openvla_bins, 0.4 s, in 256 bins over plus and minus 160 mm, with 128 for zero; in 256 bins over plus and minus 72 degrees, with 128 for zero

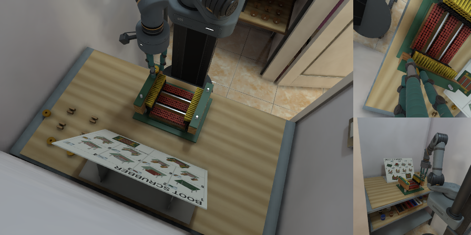R -80 -180 831, -5 41 91, 75 62 -24, 36. Base. Camera 838, 5 -41 -91

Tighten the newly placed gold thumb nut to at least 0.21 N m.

128 128 128 132 93 51 73 128 128 128
